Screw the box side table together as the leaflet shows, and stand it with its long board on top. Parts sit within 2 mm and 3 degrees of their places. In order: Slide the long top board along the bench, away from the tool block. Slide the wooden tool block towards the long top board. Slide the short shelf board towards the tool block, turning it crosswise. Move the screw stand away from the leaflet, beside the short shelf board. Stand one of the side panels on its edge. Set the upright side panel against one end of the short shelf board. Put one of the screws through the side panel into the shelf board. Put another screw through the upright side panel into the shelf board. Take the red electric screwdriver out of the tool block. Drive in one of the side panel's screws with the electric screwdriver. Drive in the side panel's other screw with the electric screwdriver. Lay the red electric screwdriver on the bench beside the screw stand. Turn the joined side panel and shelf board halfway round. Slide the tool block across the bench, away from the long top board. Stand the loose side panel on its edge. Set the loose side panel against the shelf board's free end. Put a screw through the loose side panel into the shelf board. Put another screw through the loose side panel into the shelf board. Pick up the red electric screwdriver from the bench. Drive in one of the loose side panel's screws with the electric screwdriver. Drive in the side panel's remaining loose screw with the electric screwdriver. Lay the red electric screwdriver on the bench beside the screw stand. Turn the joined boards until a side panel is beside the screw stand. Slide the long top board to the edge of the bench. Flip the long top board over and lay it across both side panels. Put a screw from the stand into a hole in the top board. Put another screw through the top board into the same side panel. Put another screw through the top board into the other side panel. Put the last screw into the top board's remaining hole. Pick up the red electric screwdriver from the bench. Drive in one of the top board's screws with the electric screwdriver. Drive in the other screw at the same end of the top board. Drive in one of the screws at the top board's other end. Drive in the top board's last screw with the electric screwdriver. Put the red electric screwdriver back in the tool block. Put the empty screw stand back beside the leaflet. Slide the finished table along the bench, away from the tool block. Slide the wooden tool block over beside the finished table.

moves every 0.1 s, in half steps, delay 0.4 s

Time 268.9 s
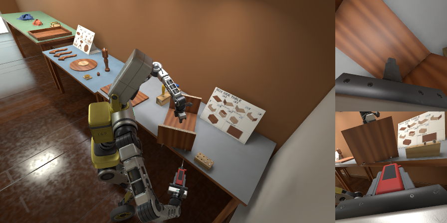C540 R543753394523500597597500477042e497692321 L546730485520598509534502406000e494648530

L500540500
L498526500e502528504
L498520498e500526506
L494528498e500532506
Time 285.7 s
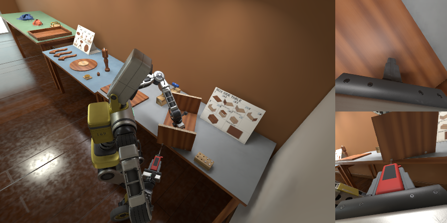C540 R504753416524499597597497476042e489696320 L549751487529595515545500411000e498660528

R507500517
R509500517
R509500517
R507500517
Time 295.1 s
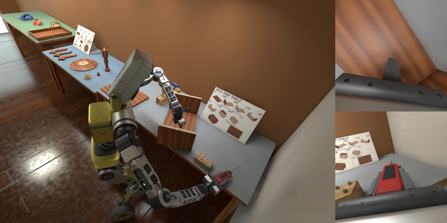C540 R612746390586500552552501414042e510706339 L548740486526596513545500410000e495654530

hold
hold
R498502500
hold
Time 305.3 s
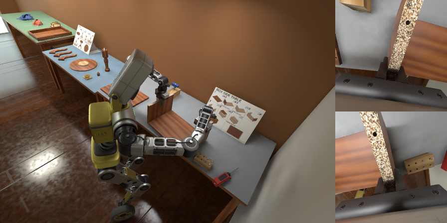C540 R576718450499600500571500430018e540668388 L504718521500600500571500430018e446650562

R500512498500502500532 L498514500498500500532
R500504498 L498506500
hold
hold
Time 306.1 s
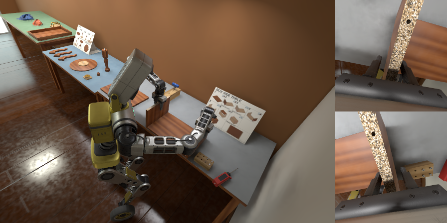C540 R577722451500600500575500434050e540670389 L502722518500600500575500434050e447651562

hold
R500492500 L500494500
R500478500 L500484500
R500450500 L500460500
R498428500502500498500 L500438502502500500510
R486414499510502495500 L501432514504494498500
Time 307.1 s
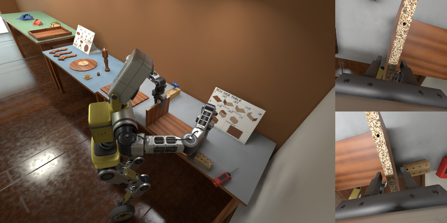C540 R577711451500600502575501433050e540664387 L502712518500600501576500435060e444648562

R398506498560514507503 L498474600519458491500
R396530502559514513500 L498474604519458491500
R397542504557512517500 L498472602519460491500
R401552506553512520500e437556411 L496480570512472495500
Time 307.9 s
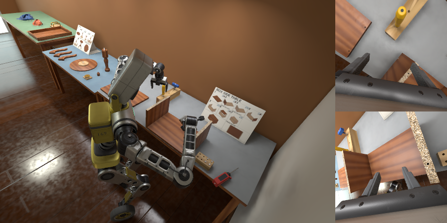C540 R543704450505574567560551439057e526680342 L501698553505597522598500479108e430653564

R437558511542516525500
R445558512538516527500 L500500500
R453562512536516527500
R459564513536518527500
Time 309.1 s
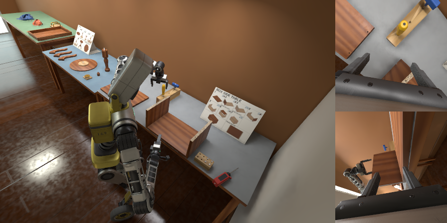C540 R507744458520500598500600500060e488720337 L501697555505597524598500481108e430653564

B499500491
B498500482
B497500473
B496500465
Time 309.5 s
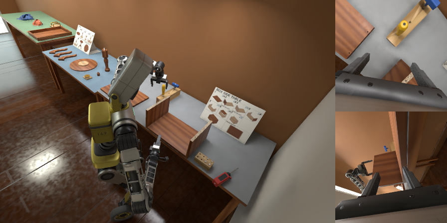C540 R507744458520500598500600500060e487720337 L501697555505597524598500481108e431653564

L502500498 B495500457
B494500450
R500500498 B493501443
B493501437
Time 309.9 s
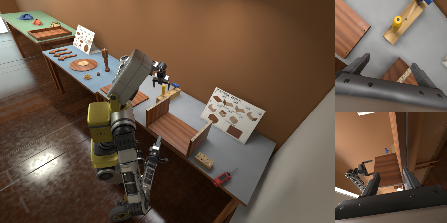C540 R508744453526500597500600500060e479720333 L508697550506597524597500475108e439653564

R500500500 L500500500 B492501431
B492500427
B491500423
B491500420
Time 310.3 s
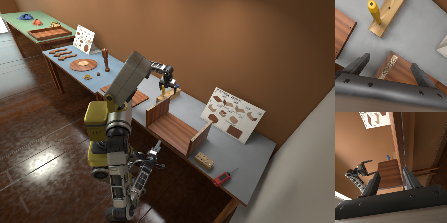C540 R507744442541500591500600500060e459719327 L523697537510597523592500460108e458652561

B491501418
B491501417
B490501416
B490501417
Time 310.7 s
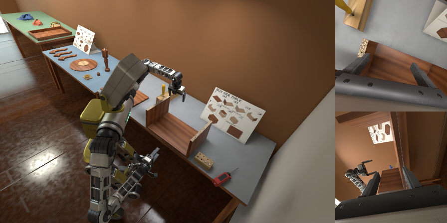C540 R504744425560500580500600500060e430719324 L540697515514597520581500441108e483652552

B491501419
B491501421
B491500424
B492500429
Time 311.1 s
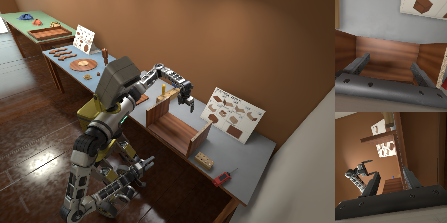C540 R497744410576500565500600500060e407719327 L552697491518597516566500425108e502652541

B493500434
B493501439
B494501445
B495500453
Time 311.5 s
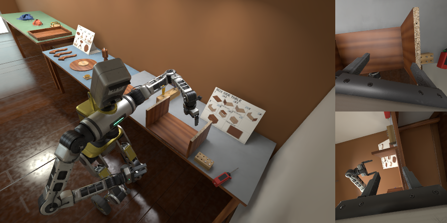C540 R484744395590500543500600500060e373719340 L558697458522597511544500410108e525652517

B496500460
B496500468
L500500502 B497500476
B498500485
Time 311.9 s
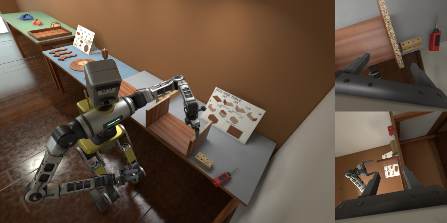C540 R474744387596500526500600500060e356719351 L558697436524597507527500404108e535652501

R502500500 L502500502
B497500501
B491500505
B484500508
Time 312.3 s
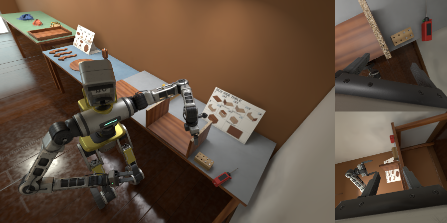C540 R469744383598500518500600500060e348719357 L556697425524597505518500402108e539652493

B477500512
B470499516
B463499519
B458499521
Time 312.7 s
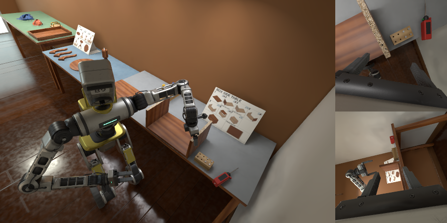C540 R468744385598500518500600500060e347720359 L555697427524597505519500402108e536653498

B452499524
L500500502 B447499527
B442499530
R500500502 B439498532
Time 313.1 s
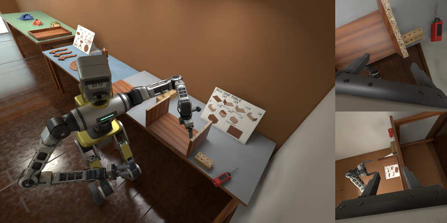C540 R461744398597500523500600500060e342720367 L547697445524597506524500403108e523653515

B435498534
B432498536
B429498537
B428497537
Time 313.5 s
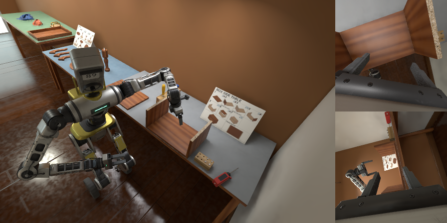C540 R449744420595500531500600500060e333720379 L531697473523597508532500405108e500653543

B427497538
B427497538
B427497538
B428498537
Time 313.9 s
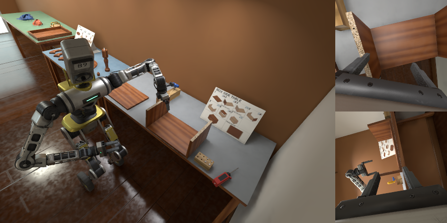C540 R432744445591500541500600500060e320720392 L507697507522597510542500409108e468653573

B430498537
B432498536
B435498534
B439498531
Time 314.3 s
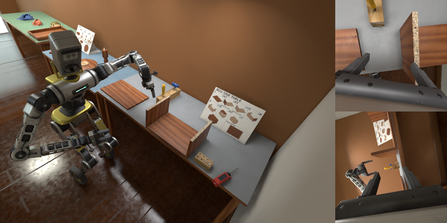C540 R413744467587500550500600500060e309720402 L481697536521597512551500414108e441653595

B443498529
B448498527
B453499525
B459499522
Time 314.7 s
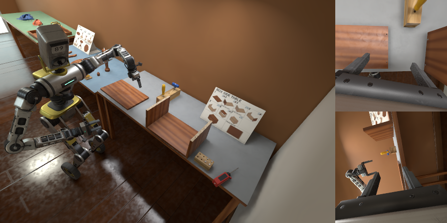C540 R388744491580500560500600500060e291720414 L447697567520597515560500420108e396653623

B464500519
R500500498 L500500498 B471500515
B478500511
B485500508
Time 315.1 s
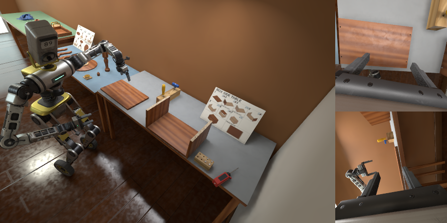C540 R369744504575500566500600500060e279720420 L423697586518597516567500425108e369653636

L502500498 B491500505
hold
hold
hold
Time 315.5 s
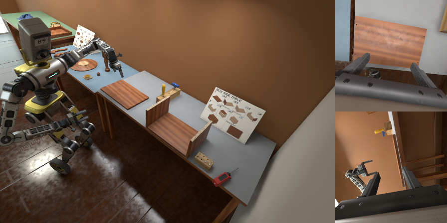C540 R359744511572500569500600500060e274720423 L409697594518597517570500428108e355653642

hold
hold
R505506518 L522530522
R511512537500498500500 L547558544500498500500
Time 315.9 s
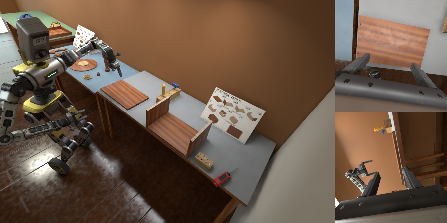C540 R358744512572500570500600500060e273720423 L408697595517597517570500429108e354653643

R514514547 L556574557500496500500
R514514545500496500500 L554572555
R510512545 L554570553500498500500
R512512545 L556570555500498500500
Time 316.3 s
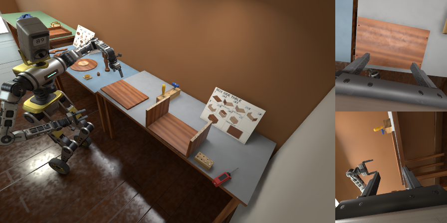C540 R359745516571500570500600500060e275722426 L412703600517597517570500429108e354655643

R512514545498498500500 L556570555500498498500
R513514543500496500500 L554570555500496498500
R512514545500496500500 L554570553e530522482
R512514545 L556570553500498498500e532522479
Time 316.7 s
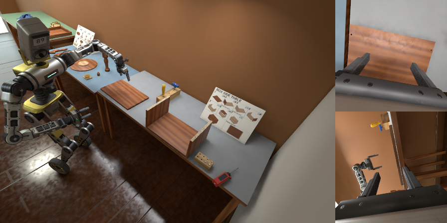C540 R362748526570500571500600500060e278728434 L424718611516597518572501431108e356658642

R512514545498498502500 L556570555500498498500
R513514543500496502500 L552564548500498498500
R513514543 L532542531
R511512541500498500500 L513514509
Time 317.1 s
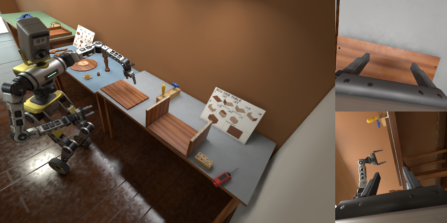C540 R365751535569499573501600500060e283733441 L436733623516597518574500432108e362661638

R506508527
hold
R500500500 L500500500
L500500500500498500500
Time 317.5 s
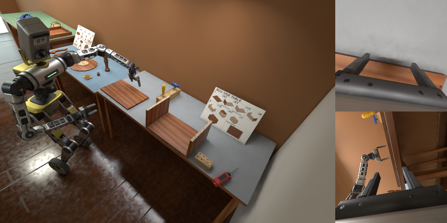C540 R367754545567500574500600500060e288736449 L443742630517597518574500433108e368664634

R500500500 L500500500
hold
hold
hold
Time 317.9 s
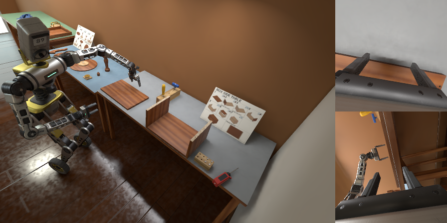C540 R368754546567500574500600500060e288736450 L443742630517597518574500433108e368664634

L500522500
L500542500
L500550500
L500546498500502500500
L497536494
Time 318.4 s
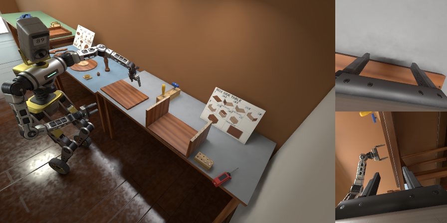C540 R368754546567500574500600500060e288736450 L443744630517597518575500433108e368665633

L493522491
L493510493
hold
hold
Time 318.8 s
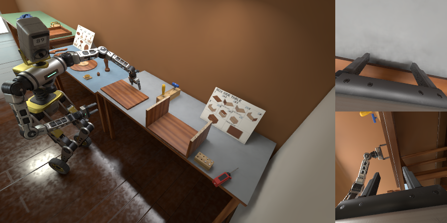C540 R368754546567500574500600500060e288736450 L443754629517597518574500433108e370668631

hold
L493500487
L482500472
L466500455
L455502442
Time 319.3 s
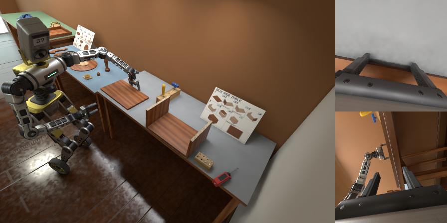C540 R368754546567500574500600500060e288736450 L442755628517597518574500433108e370668631

L451502440
L449502442
L449502442
L449502442
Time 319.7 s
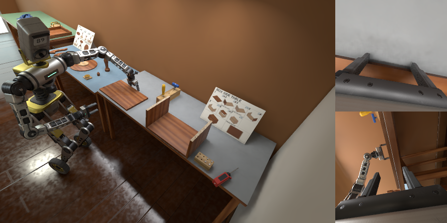C540 R368754546567500574500600500060e288736450 L438755623517597519574500433108e368667634

L452502444
L456504450
L463504461
L472502472
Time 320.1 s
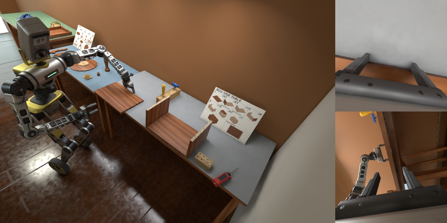C540 R368754546567500574500600500060e288736450 L428754612517597519574500433108e365666636

L482504480
hold
hold
hold
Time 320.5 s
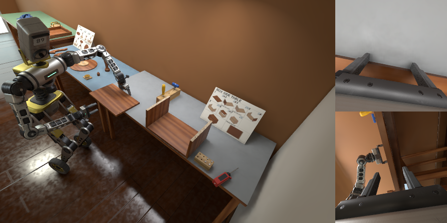C540 R368754546567500574500600500060e288736450 L422754605518597519574500433108e365667636

hold
R524500526500500500495 L504490504
R548500552500500500490 L509472511
R561498567 L511452513
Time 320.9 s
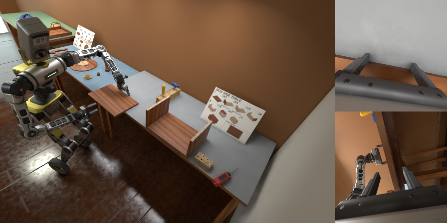C540 R368754546567500574500600500060e288736450 L420754603517597519574500433108e365667636

R559500565500500500495 L505440510
R555500561 L497430514
R550500556498500500490 L492424519
R539500543 L492422523
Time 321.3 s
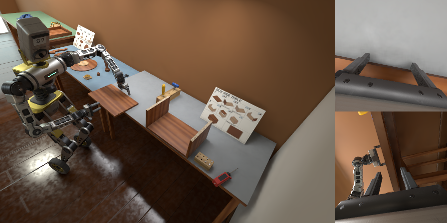C540 R376754555567500574500600500050e296737459 L421749604517597518574500433108e363665638

R524500526 L492428521
R509502511 L495456512
L498486504
R500500500
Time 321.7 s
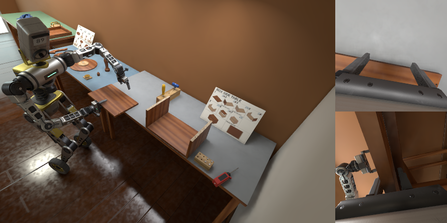C540 R387754567567500574501600500035e307736470 L420733608517597518574500433108e356663643

R502500500500500500493
L500500500
hold
R502500500500500500472
